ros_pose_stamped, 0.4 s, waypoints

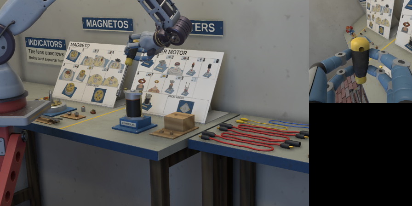R 596 -347 307, 58 74 -34, 52 -66 -54, 25, tips 19 -21 146, 18 21 146, -18 19 145, -18 -19 146. Base. Camera -1269 -725 573, 96 16 -24, 15 -99 -4
pose: {position: {x: 0.5959, y: -0.3468, z: 0.3067}, orientation: {x: -0.811, y: -0.119, z: -0.414, w: 0.396}}
gripper: {position: 0.0254}
thumb: {thumb_x: 0.0189, thumb_y: -0.0206, thumb_z: 0.1458}
index: {index_x: 0.0184, index_y: 0.0208, index_z: 0.1458}
middle: {middle_x: -0.0184, middle_y: 0.0193, middle_z: 0.1455}
ring: {ring_x: -0.0184, ring_y: -0.0189, ring_z: 0.1456}
base: {forward: 0.0000, left: 0.0000, turn_left: 0.000}

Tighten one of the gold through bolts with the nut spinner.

pose: {position: {x: 0.6068, y: -0.3661, z: 0.3594}, orientation: {x: -0.693, y: -0.284, z: -0.590, w: 0.301}}
gripper: {position: 0.0108}
thumb: {thumb_x: 0.0186, thumb_y: 0.0122, thumb_z: 0.1287}
index: {index_x: 0.0184, index_y: -0.0230, index_z: 0.1186}
middle: {middle_x: -0.0184, middle_y: -0.0238, middle_z: 0.1195}
ring: {ring_x: -0.0184, ring_y: 0.0234, ring_z: 0.1196}
base: {forward: -0.0001, left: -0.0001, turn_left: 0.000}
